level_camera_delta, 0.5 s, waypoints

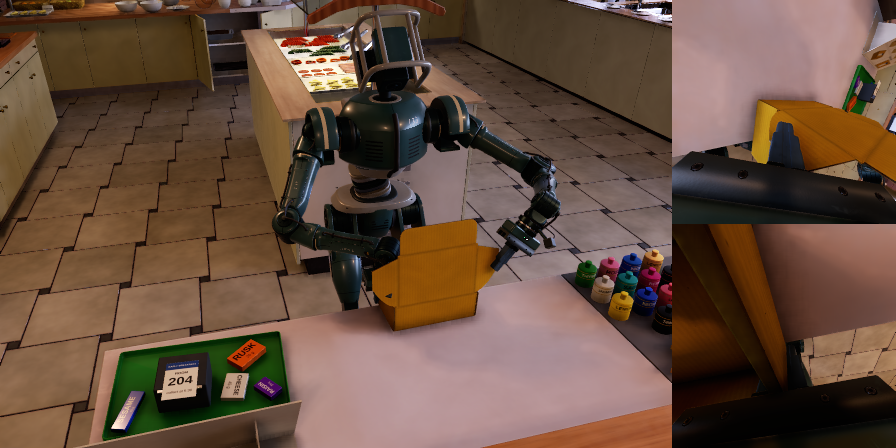R 110 1011 1308, -7 96 26, -97 0 -26, 9. L 424 869 1262, -59 77 -24, -76 -64 -15, 0. Base. Camera 1790, -1 50 87, 100 2 0

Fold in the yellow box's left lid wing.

R499504501503501501491 L452505539464498478500 B500500500
